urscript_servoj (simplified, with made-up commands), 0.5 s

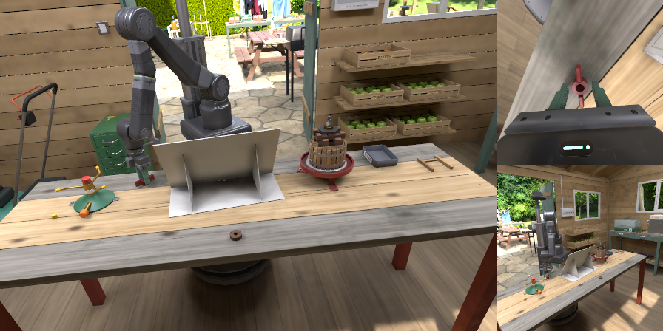R joints 67 54 104 0 22 11, 159 -403 25, 0 0 -100, 98 21 0, 45. Torso joints 511. Base. Camera 1309 -538 663, -76 42 -50, 52 85 -7
servoj([1.1710, 0.9501, 1.8101, -0.0037, 0.3832, 0.1911])
rq_move(150)
set_torso([0.511])
set_base([0.000, 0.000, 0.0000])

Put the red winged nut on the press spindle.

servoj([1.1710, 0.9754, 1.8058, -0.0032, 0.3618, 0.1901])
rq_move(243)
